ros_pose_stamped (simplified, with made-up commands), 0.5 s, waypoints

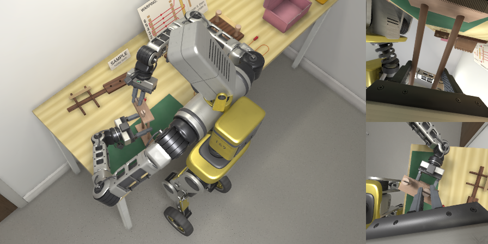R 310 134 275, -11 41 -91, 96 29 1, 17. L 278 126 124, -34 -94 0, 94 -34 0, 72. Base. Camera -266 623 1557, 26 -38 -89, -74 -67 6
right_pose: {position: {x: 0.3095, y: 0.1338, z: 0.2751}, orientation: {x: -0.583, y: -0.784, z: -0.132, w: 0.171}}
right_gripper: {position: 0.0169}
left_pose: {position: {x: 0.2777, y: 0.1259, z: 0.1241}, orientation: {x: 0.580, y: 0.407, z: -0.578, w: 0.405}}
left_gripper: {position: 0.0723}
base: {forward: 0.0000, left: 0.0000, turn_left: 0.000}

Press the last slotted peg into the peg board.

right_pose: {position: {x: 0.3098, y: 0.1340, z: 0.2668}, orientation: {x: -0.582, y: -0.784, z: -0.135, w: 0.168}}
right_gripper: {position: 0.0080}
left_pose: {position: {x: 0.2781, y: 0.1260, z: 0.1245}, orientation: {x: 0.581, y: 0.405, z: -0.579, w: 0.403}}
left_gripper: {position: 0.0644}
base: {forward: 0.0006, left: 0.0000, turn_left: -0.001}
